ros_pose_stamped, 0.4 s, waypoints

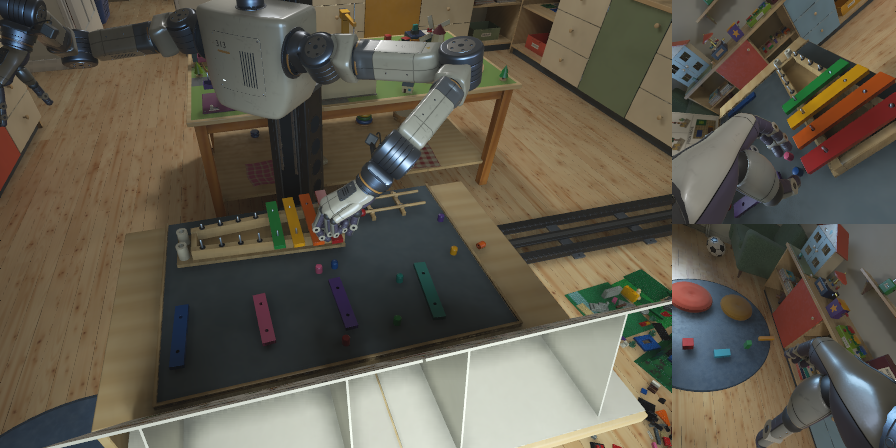R 536 -321 251, 0 0 -100, 100 0 0, 96, tips 15 -12 123, 21 106 124, 4 106 125, -13 107 122, -28 104 102. L 409 451 95, -1 -2 -100, -63 77 -1, 33, tips 15 -23 124, 24 -71 125, 6 -71 125, -10 -40 66, -22 -40 59. Base. Camera 1007 771 720, -66 -36 -66, -48 88 0
right_pose: {position: {x: 0.5356, y: -0.3214, z: 0.2512}, orientation: {x: -0.707, y: -0.707, z: 0.000, w: 0.000}}
right_gripper: {position: 0.0960}
right_thumb: {thumb_x: 0.0150, thumb_y: -0.0120, thumb_z: 0.1231}
right_index: {index_x: 0.0211, index_y: 0.1056, index_z: 0.1242}
right_middle: {middle_x: 0.0040, middle_y: 0.1063, middle_z: 0.1253}
right_ring: {ring_x: -0.0125, ring_y: 0.1067, ring_z: 0.1216}
right_little: {little_x: -0.0281, little_y: 0.1043, little_z: 0.1022}
left_pose: {position: {x: 0.4086, y: 0.4510, z: 0.0952}, orientation: {x: 0.336, y: -0.942, z: 0.007, w: 0.007}}
left_gripper: {position: 0.0329}
left_thumb: {thumb_x: 0.0153, thumb_y: -0.0228, thumb_z: 0.1241}
left_index: {index_x: 0.0236, index_y: -0.0707, index_z: 0.1253}
left_middle: {middle_x: 0.0059, middle_y: -0.0707, middle_z: 0.1252}
left_ring: {ring_x: -0.0100, ring_y: -0.0403, ring_z: 0.0658}
left_little: {little_x: -0.0217, little_y: -0.0395, little_z: 0.0595}
base: {forward: 0.0000, left: 0.0000, turn_left: 0.000}

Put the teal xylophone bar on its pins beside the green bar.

right_pose: {position: {x: 0.5356, y: -0.3214, z: 0.2515}, orientation: {x: -0.707, y: -0.707, z: 0.000, w: 0.000}}
left_pose: {position: {x: 0.4001, y: 0.6057, z: 0.0700}, orientation: {x: 0.318, y: -0.948, z: 0.000, w: 0.001}}
left_gripper: {position: 0.0335}
left_thumb: {thumb_x: 0.0152, thumb_y: -0.0225, thumb_z: 0.1246}
left_index: {index_x: 0.0236, index_y: -0.0704, index_z: 0.1253}
left_middle: {middle_x: 0.0058, middle_y: -0.0703, middle_z: 0.1252}
left_ring: {ring_x: -0.0100, ring_y: -0.0404, ring_z: 0.0656}
left_little: {little_x: -0.0215, little_y: -0.0395, little_z: 0.0595}
base: {forward: -0.0001, left: 0.0001, turn_left: 0.000}
